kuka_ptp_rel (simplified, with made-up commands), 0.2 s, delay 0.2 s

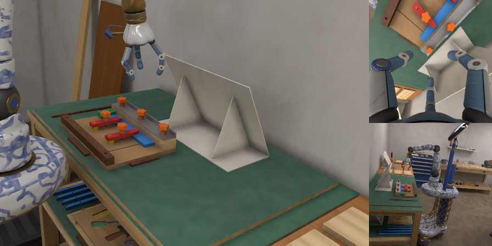R joints -37 2 -40 106 3 61 -14, 476 -7 281, 20 1 -98, 96 18 20, 79, tips 0 -48 147, 41 24 147, -41 23 147. Torso joints 531. Base. Camera -126 -945 593, 59 71 -39, 79 -61 8

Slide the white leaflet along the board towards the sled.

PTP_REL {A1 -0.46, A2 -0.62, A3 0.81, A4 1.40, A5 -0.80, A6 1.51, A7 0.89}
GRIP(80.2)
